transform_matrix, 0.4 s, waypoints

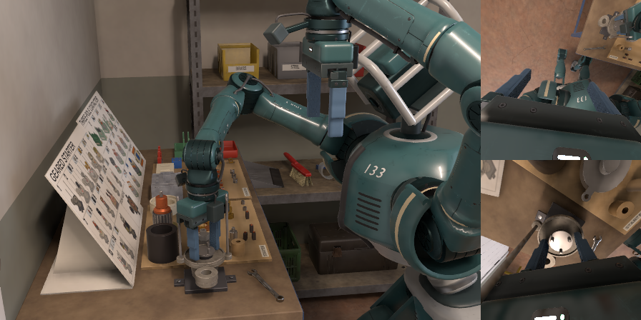R 439 -57 81, 0 0 -100, -75 -66 -1, 51. L 263 187 417, 0 0 -100, 0 -100 0, 110. Base. Camera 502 987 625, -13 -94 -32, -99 14 -1
right matrix: 0.665 -0.747 0.004 0.439 -0.747 -0.665 0.004 -0.057 -0.001 -0.006 -1.000 0.081; gripper: 0.051
left matrix: 1.000 0.001 0.001 0.263 0.001 -1.000 -0.004 0.187 0.001 0.004 -1.000 0.417; gripper: 0.110
base: 0.000 0.000 0.000

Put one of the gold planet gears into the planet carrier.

right matrix: 0.617 -0.787 0.000 0.436 -0.787 -0.617 0.006 -0.067 -0.004 -0.004 -1.000 0.161
left matrix: 1.000 0.001 0.001 0.263 0.001 -1.000 -0.005 0.187 0.001 0.005 -1.000 0.417
